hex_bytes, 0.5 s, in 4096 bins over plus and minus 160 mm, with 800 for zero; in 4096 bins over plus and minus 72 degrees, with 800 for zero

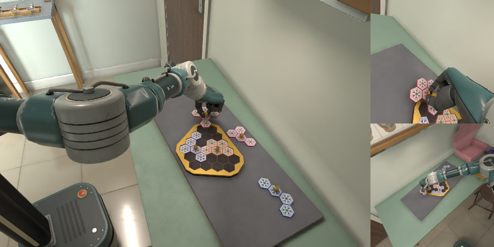R 71 563 595, 0 100 1, 84 0 54, 4, tips 15 31 124, 16 57 126, 7 44 71, -10 40 63, -22 39 57. Camera 636, 0 72 69, 100 0 0

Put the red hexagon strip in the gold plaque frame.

58D66A8908017F2AF8FFF800800800800800800800800800800800800800800800
